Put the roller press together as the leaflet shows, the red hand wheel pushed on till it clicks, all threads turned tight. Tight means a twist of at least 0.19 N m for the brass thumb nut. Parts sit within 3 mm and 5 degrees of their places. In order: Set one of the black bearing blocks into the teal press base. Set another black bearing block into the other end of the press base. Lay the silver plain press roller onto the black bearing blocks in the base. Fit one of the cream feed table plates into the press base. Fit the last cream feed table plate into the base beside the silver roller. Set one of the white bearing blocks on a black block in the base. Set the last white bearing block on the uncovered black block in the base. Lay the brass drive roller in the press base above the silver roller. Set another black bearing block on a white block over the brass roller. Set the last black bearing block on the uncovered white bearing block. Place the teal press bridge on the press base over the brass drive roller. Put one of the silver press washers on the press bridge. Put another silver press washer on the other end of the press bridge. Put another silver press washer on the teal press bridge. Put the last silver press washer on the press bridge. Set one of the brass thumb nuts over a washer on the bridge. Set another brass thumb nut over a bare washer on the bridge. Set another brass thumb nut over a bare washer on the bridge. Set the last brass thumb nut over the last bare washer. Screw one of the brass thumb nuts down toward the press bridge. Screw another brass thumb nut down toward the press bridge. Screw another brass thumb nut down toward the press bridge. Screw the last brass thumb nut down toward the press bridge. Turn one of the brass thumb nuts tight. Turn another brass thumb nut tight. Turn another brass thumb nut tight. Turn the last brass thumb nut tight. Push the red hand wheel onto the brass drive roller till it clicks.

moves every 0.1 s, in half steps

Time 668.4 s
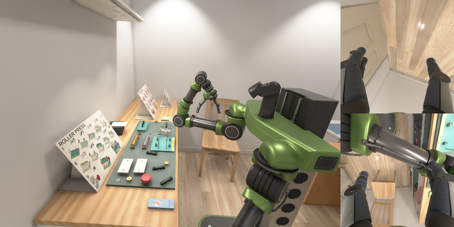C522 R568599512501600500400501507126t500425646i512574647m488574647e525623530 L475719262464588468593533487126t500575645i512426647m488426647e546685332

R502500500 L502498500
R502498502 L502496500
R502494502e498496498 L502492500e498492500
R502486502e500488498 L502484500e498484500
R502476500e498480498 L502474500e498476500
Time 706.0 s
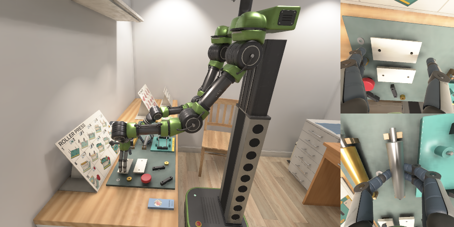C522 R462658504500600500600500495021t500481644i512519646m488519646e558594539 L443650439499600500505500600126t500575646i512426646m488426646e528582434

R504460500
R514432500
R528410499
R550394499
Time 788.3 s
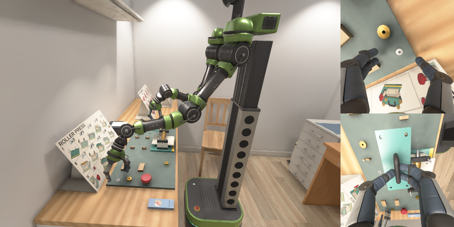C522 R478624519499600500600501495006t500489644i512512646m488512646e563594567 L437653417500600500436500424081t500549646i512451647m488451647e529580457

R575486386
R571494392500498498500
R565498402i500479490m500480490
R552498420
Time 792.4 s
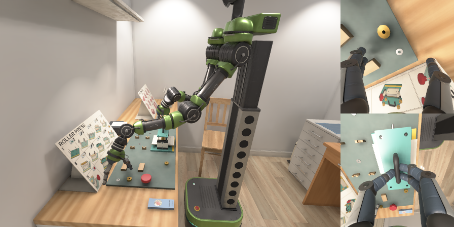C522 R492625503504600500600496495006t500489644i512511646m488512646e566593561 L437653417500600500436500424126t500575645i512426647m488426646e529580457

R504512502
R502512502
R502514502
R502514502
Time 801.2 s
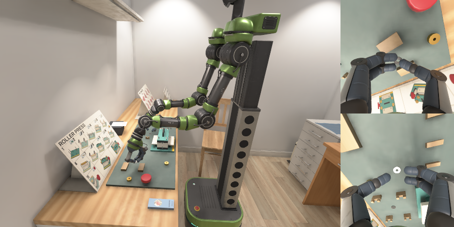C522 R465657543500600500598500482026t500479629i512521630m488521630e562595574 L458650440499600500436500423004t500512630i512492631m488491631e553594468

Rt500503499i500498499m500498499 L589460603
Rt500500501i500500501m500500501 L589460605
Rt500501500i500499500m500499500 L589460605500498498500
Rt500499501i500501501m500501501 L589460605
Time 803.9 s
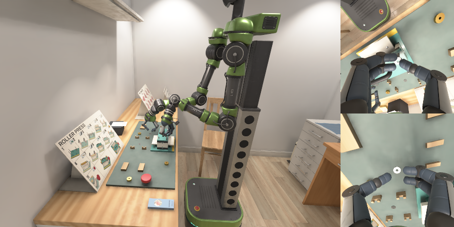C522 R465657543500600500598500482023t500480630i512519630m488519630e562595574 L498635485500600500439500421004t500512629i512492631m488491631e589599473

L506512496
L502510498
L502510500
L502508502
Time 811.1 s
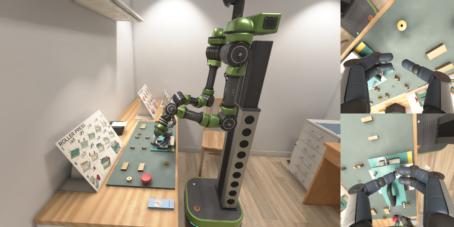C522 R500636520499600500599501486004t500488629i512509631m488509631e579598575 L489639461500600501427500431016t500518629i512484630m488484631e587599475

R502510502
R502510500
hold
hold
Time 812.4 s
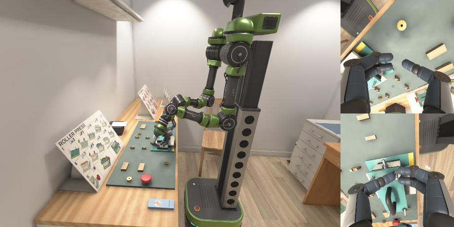C522 R500641520499600501599501486004t500488630i512509631m488509631e580598576 L489639461500600501427500431016t500518629i512484630m488484631e587599475

R502496502t500496500i500504500m500504500
R502478506500506502500t500495500i500505500m500505500
R502458512498516502500i500504500m500505500 L500498504500502500500t500503500i500497500m500497500
R505458534494548504500t500495500i500507500m500507500 L495492520500504500500
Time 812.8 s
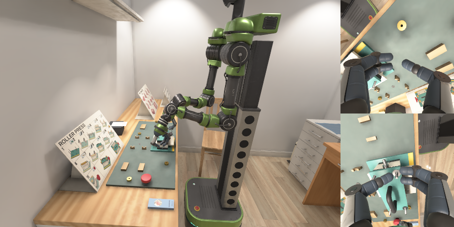C522 R500638521499600500599501483014t500483630i512513631m488514631e580598576 L489639461500600501427500432017t500518629i512483630m488484631e587599475

R510472558490580508500 L487486540500510500500t500502500
R512490576484604512500 L474476573500516500500
R512502584479616519500 L463470599498520500500
R511508588473620521500 L455470617498524500500
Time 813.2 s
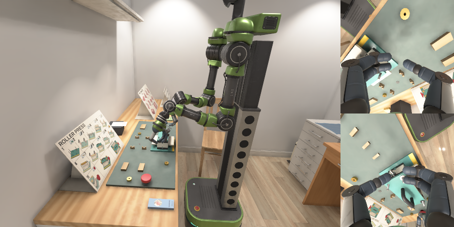C522 R502635530492600495580503440022t500480630i512519631m488519631e582599579 L486637470500600501422500437022t500520630i512481630m488482631e584599474

R511512588469622523500 L452478627500528500500
R511512588465620521500 L450496632500528500500
R513512588461620521500 L450512632502528500500
R513512588457618519500 L450526632502528500500
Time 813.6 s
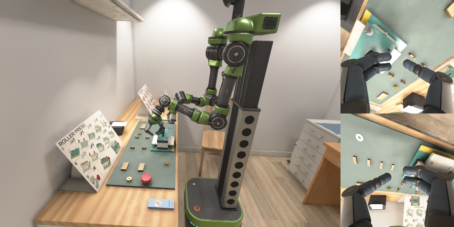C522 R503637543474596487527494404023t500480630i512519631m488519631e589599585 L478635489500600500414500449022t500520630i512481630m488481631e574599477

R515512588455616519500 L450534630502528500500
R513512588450616517500 L450540630500528500500
R513512588448614516500 L450542630500528502500
R513512588446614512500 L452542629500528502500
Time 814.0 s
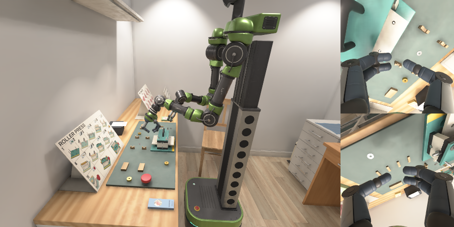C522 R504639557456588485468469410023t500480630i512519631m488519631e598598590 L469641510501600499407500462022t500520630i512481630m488481631e564597483

R513512588446614508500 L452542627502528502500
R513512590446614504500 L452542627502528500500
R513512590446614500500 L452542627502528500500
R511512590444614496500 L452542625502528500500
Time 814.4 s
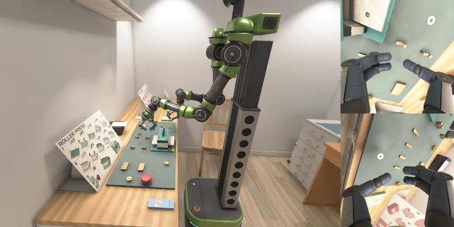C522 R505641571445583491427447457023t500480630i512519631m488519631e606597589 L461648530501600499403500477022t500520630i512481630m488481631e553593492

R511512588444614492500 L453540619502526502500
R511512588446614490500 L461532599502522502500
R511512588448614488500 L470524575502518502500
R511512588448614486500 L483514547
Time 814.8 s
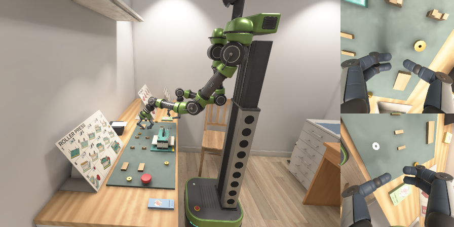C522 R507643585446584500418448523023t500480630i512519631m488519631e608597584 L455654547501600499401500489022t500520630i512481630m488481631e543586501

R509510586449614483500
R509510586451616481500
R508510584453616477500
R508510584455616475500
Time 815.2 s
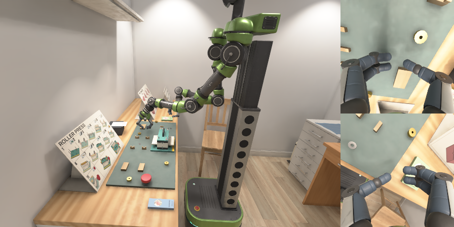C522 R508645597455589506442465573023t500480630i512519631m488519631e604598579 L454655550500600500400500492022t500520630i512481630m488481631e542584503

R506510582459612473500
R506506568467594469500
R503504550475570467500
R503502534481552465500
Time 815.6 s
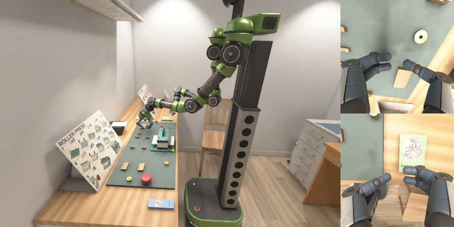C522 R509647609474596507489489599023t500480630i512519631m488519631e596599581 L454655550500600500400500492022t500520630i512481630m488481631e542584503

R501502528483542464500
R501500524485534466500
R501500520487530472500
R500500512491520480500
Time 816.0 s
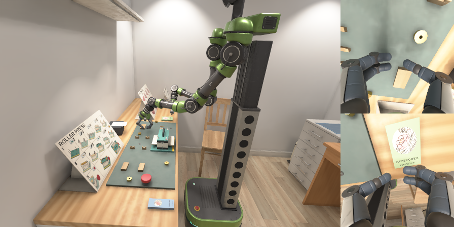C522 R509648614495600501513500599023t500480630i512519631m488519631e588599585 L454655550500600500400500492022t500520630i512481630m488481631e542584503

hold
R502498502
hold
hold
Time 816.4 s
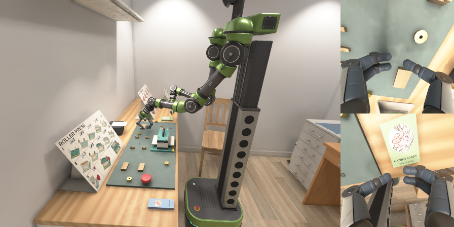C522 R509648615500600499518501598023t500480630i512519631m488519631e586599587 L454655550500600500400500492022t500520630i512481630m488481631e542584503

hold
R502498498
hold
R502498496
R502498494 L500498496
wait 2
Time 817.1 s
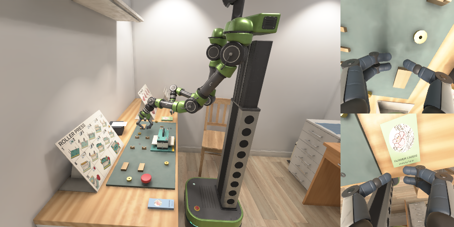C522 R509648615500600499518501598023t500480630i512519631m488519631e586599587 L453655550500600500400500492022t500520630i512481630m488481631e542584503

hold
hold
B500504500
B500514500
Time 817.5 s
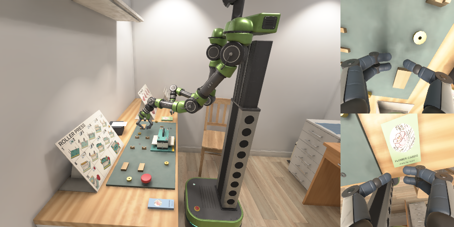C522 R509648614500600499518501598023t500480630i512519631m488519631e586599586 L453655549500600500400500492022t500520630i512481630m488481631e542584502

B500529500
B501543500
B501553499
B501559499
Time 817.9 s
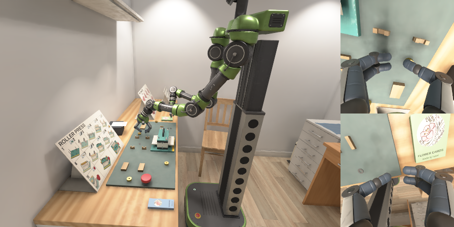C522 R508648594500600499518501598023t500480630i512519631m488519631e585599570 L452655529500600500400500492022t500520630i512481630m488481631e541585486

B500560500
B500555500
B500546500
B501534500
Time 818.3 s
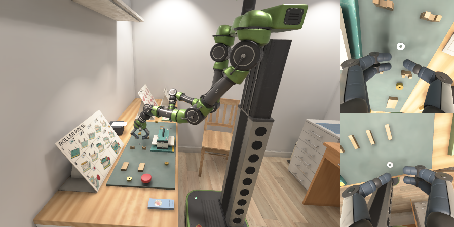C522 R507647571500600500518500598023t500480630i512519631m488519631e584599546 L451655506500600500400500492022t500520630i512481630m488481631e539584463

B501520500
hold
hold
hold
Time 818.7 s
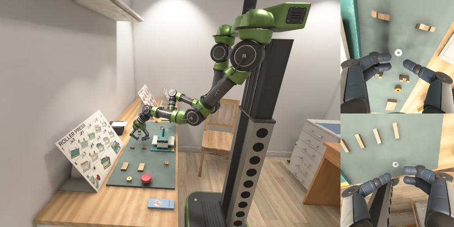C522 R507648569500600499518501598023t500480630i512519631m488519631e583599541 L450655505500600500400500492022t500520630i512481630m488481631e539584458

hold
hold
hold
hold
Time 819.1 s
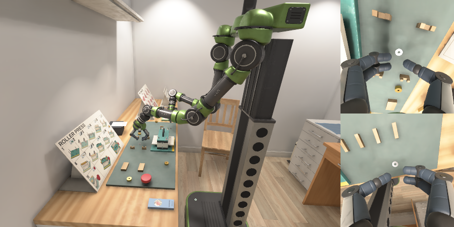C522 R507648569500600499518501598023t500480630i512519631m488519631e583599541 L451655504500600500400500492022t500520630i512481630m488481631e539584458

hold
hold
hold
hold
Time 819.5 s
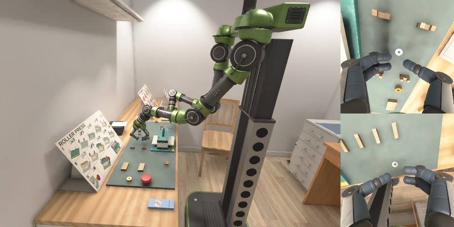C522 R507648570500600499518501598023t500480630i512519631m488519631e583599541 L451655505500600500400500492022t500520630i512481630m488481631e539584458

hold
hold
hold
R502516498500516500500 L502510492
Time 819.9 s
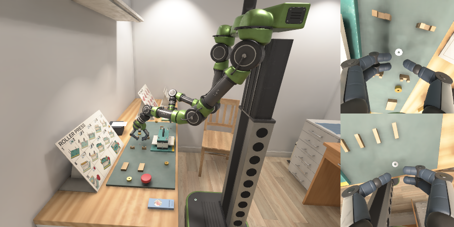C522 R507648569500600499518501598023t500480630i512519631m488519631e583599541 L451655504500600500400500492022t500520630i512481630m488481631e539584458

R502534498500530500500 L502522488
R504546498500542500500 L502530486
R504546498502542500500 L502532488
R504532498502532500500 L502532492
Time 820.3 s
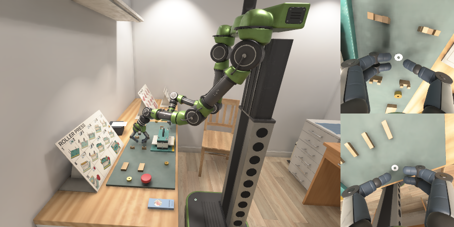C522 R507655569500600499538500593023t500480630i512519631m488519631e586599540 L451659503500600500400500492022t500520630i512481630m488481631e539584457

R502518498 L502528494
L502520496
L502512498t500496500i500504500m500505500
Lt500495500i500505500
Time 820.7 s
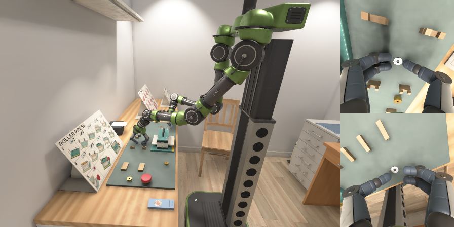C522 R507656569500600500543500590023t500480630i512519631m488519631e587599539 L450662502500600500400500492019t500518629i512482630m488483631e538584458

L504506498m500505499
Lt500495500i500505500m500506499
L506506498t500495500i500505500m500505500
Li500505500m500505500
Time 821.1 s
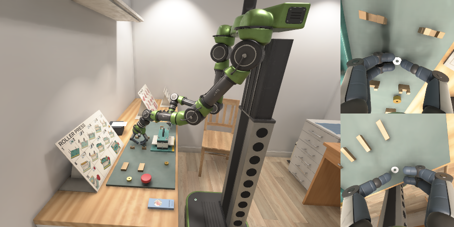C522 R507656569500600500543500590023t500480630i512519631m488519631e587599539 L450662503499600500400499492008t500514629i512488631m488489631e538584458

Lt500496500i500505500m500505500
Lt500496501i500505500m500505500
L508502498t500496501i500505500m500505500
L514484496t500501500i500501499m500501499
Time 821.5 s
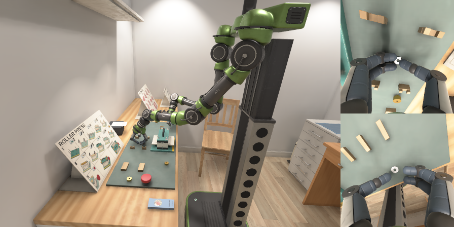C522 R507656569500600500543500590023t500480630i512519631m488519631e587599539 L450662503499600500400499492004t500513630i512491632m488493632e538584458

L524464491t500498498i500502498m500502498
L543442481t500496497i500502498
L563424472500502500500
R504498498 L583420462m500502499
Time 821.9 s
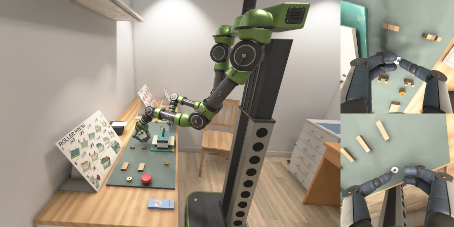C522 R507656569500600500543500590023t500480630i512519631m488519631e587599539 L457654500499600500400499492004t500513629i512491631m488492631e544588454

L593418459500504500500
L597418457
L597418459500504498500
L597420459
